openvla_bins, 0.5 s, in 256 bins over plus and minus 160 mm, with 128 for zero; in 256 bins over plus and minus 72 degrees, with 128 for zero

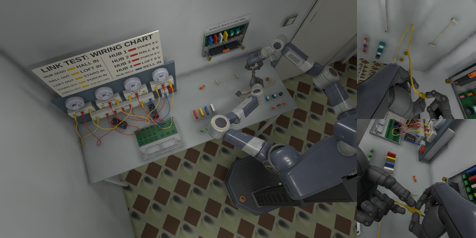R 453 -301 1367, 19 41 89, -98 -1 21, 0, tips 18 35 106, 19 56 108, 7 45 63, -10 43 56, -22 41 51. L 452 -274 1348, 7 -94 32, -29 -33 -90, 16, tips 15 -25 124, 15 -69 125, 6 -44 74, -10 -40 66, -22 -39 59. Base. Camera 1474, -3 -36 -93

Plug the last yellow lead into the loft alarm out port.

128 128 128 128 128 128 1 128 128 128 128 128 128 128 128 128 128 128 128 128 128 128 128 128 128 128 128 128 42 128 128 128 128 128 128 128 128 128 128 128 128 128 128 128 128 128 128
